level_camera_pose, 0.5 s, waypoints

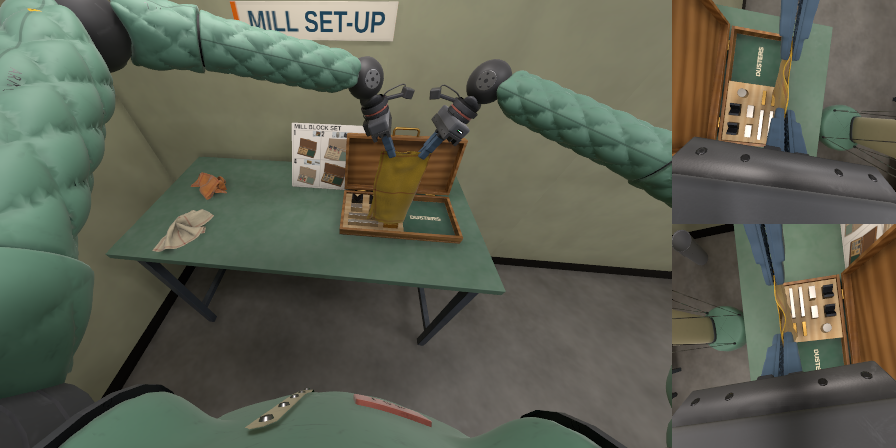R 255 348 597, -47 88 2, 2 -2 100, 3. L 163 348 605, 45 89 -6, -18 2 -98, 3. Base. Head 3 47. Camera 1586, 0 74 67, 100 0 0
R564587399453588502502498600003 L541587401545589494482502402003 B500500500 E500500

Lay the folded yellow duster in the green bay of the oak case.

R610594403454589503502498600001 L587595404546589494482502402002 E501499
